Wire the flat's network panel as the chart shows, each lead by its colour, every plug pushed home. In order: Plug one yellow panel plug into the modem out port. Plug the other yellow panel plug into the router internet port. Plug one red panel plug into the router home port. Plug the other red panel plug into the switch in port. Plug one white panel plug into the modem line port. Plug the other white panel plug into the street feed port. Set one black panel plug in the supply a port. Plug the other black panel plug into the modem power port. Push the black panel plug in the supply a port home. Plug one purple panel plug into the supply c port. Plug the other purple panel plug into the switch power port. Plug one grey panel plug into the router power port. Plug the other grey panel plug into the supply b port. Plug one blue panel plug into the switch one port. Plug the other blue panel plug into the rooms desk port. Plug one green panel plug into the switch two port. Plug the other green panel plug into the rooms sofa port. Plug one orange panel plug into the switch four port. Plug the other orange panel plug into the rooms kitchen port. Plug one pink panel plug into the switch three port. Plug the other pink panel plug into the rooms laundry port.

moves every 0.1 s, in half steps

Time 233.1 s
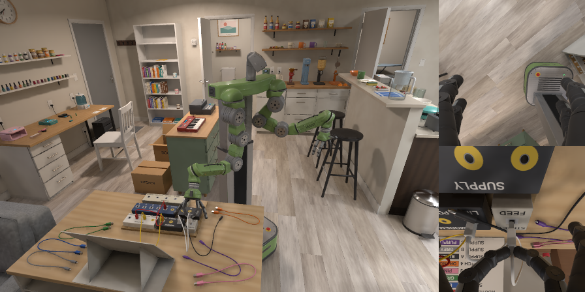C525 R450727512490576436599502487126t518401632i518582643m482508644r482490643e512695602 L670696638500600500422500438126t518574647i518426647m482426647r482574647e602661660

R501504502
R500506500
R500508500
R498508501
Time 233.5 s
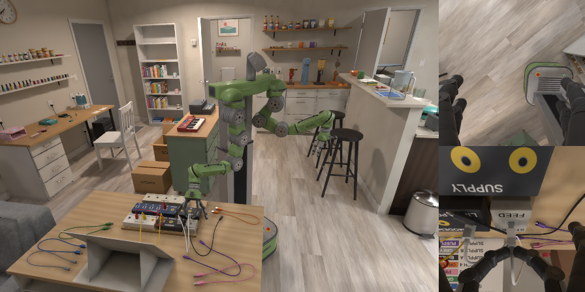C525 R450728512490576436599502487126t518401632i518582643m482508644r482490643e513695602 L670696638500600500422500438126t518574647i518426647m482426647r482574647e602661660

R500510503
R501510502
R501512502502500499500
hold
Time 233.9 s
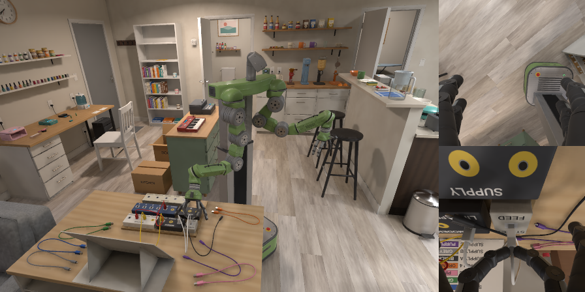C525 R450729512490576435599502487126t518401632i518582643m482508644r482490643e513695602 L670696638500600500422500438126t518574647i518426647m482426647r482574647e602661660

hold
hold
hold
R501510502
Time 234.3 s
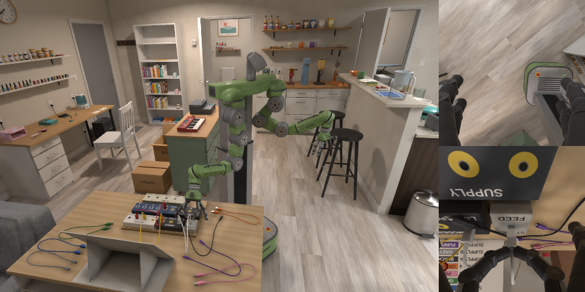C525 R450729512490576435599501487126t518401632i518582643m482508644r482490643e513695602 L670696638500600500422500438126t518574647i518426647m482426647r482574647e602661660

R501514502
R500518503
R500522503
R501524502
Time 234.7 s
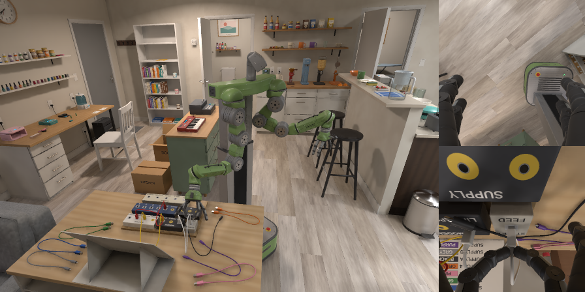C525 R450730512490575435599502487126t518401632i518582643m482508644r482490643e513695603 L670696638500600500422500438126t518574647i518426647m482426647r482574647e602661660

R501526502
R500524500
R501528502
R501530502
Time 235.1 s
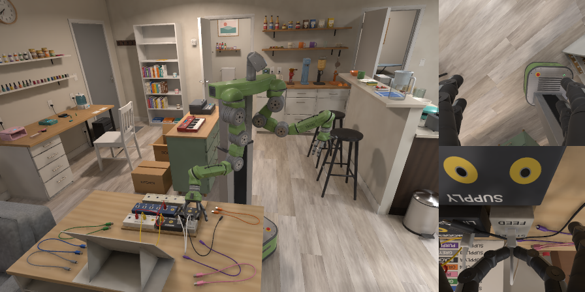C525 R450731512490574434599502487126t518401632i518582643m482508643r482490643e513695603 L670696638500600500422500438126t518574647i518426647m482426647r482574647e602661660

R501534502
hold
hold
R502526503
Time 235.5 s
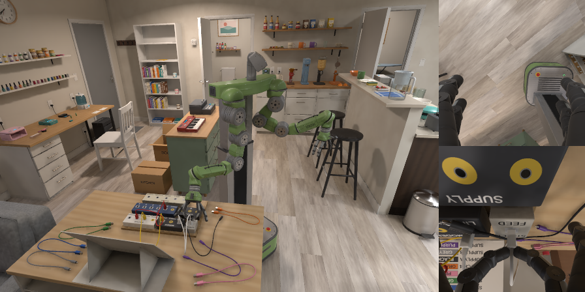C525 R450731512490574433599502487126t518402632i518582643m482509643r482490642e513695603 L670696638500600500422500438126t518574647i518426647m482426647r482574647e602661660

R502520503
R502512503
R502508503
R502506503
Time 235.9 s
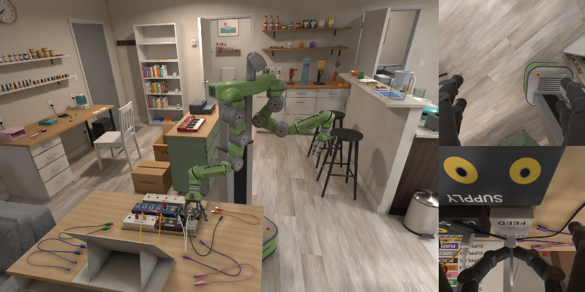C525 R450731512490575435599501487126t518402632i518582643m482508643r482490643e513695603 L670696638500600500422500438126t518574647i518426647m482426647r482574647e602661660

hold
hold
Rt500516511m500505500r500498499
Rt500515510m500513498r500487498
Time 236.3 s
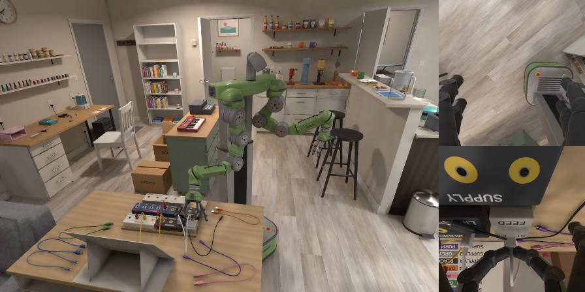C525 R450731512490576435599501487126t518405635i518582643m482508643r482490643e513695603 L670696638500600500422500438126t518574647i518426647m482426647r482574647e602661660

Rm500512497r500488497
Rt500503502m500514498r500488496
Rt500498499m500504501r500495500
Rt500500501m500499502r500500502
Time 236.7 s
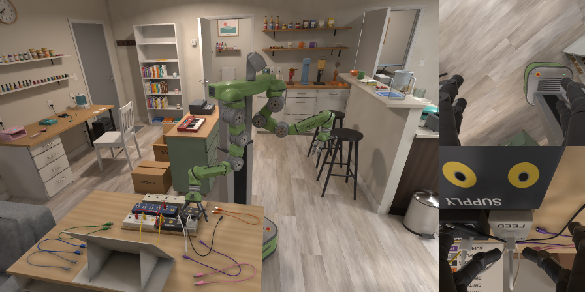C525 R450732512490576436599501487126t518415642i518582643m482523641r482477639e513695603 L670696638500600500422500438126t518574647i518426647m482426647r482574647e602661660

Rm500495502r500503503
Rt500500499m500496502r500504503
hold
Rt500500499
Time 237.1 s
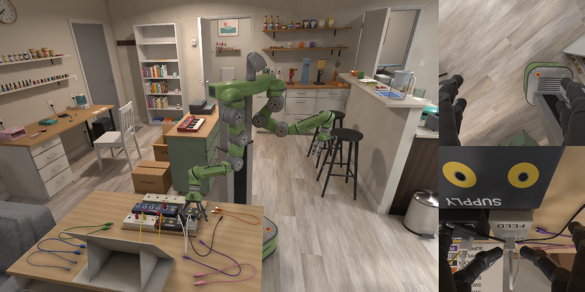C525 R450732512490576436599501487126t518415641i518582643m482518644r482480643e513695603 L670696638500600500422500438126t518574647i518426647m482426647r482574647e602661660

Rt500503501m500499501r500502502
Rm500500501r500502502
R500496503t500502501m500500502r500502502
R502480516r500501501
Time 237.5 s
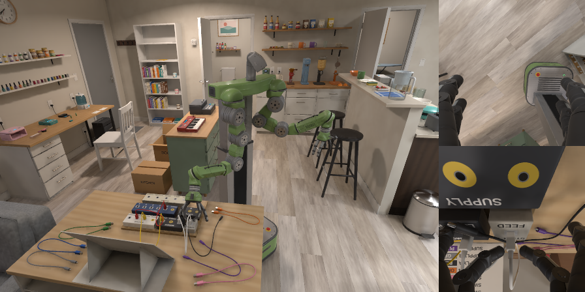C525 R450732512490576436599501487126t518417642i518582643m482518645r482481645e513695603 L670696638500600500422500438126t518574647i518426647m482426647r482574647e602661660

R506460535
R508436556
R509418567r500500501
R509406565
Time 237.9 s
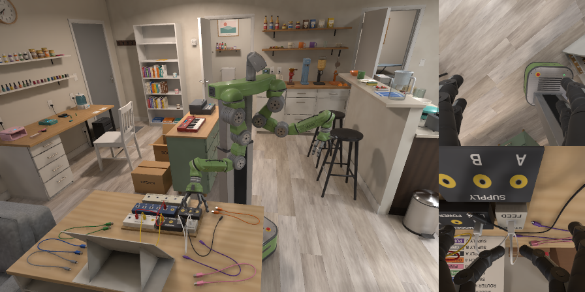C525 R452720522490576436599501487126t518417642i518582643m482518646r482482646e517693606 L670696638500600500422500438126t518574647i518426647m482426647r482574647e602661660

R507400551t500499500
R504394529
R500388510e460486475
R498394501
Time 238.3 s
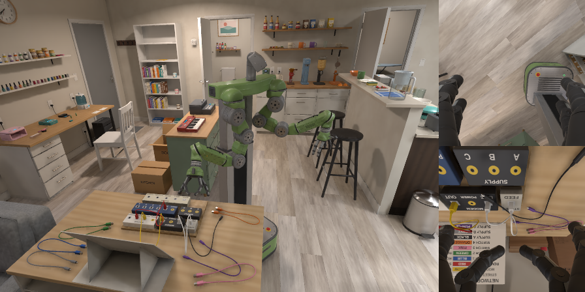C525 R453698529490576436599502486126t518416642i518582643m482518646r482482647e515690604 L670696638500600500422500438126t518574647i518426647m482426647r482574647e602661660

R497406500
R497426500
R500444500
R500470500
